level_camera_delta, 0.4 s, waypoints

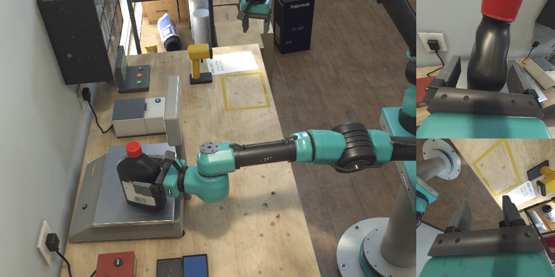R 114 795 1399, 1 100 0, -94 1 35, 62. L -226 884 817, -96 7 29, 29 0 96, 90. Camera 1115, -5 68 73, 100 7 0

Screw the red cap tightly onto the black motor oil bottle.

R500500500 L563497481
